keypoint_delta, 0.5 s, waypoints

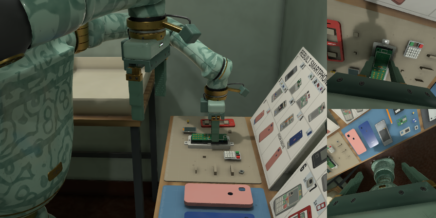R -31 266 669, 0 100 0, -32 0 -95, 110. L 145 539 1068, 0 100 1, -9 1 -100, 42. Base. Camera 575, -1 39 92, 100 2 0

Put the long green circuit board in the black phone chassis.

R500500500 L500508500500500505499500496 B500500500
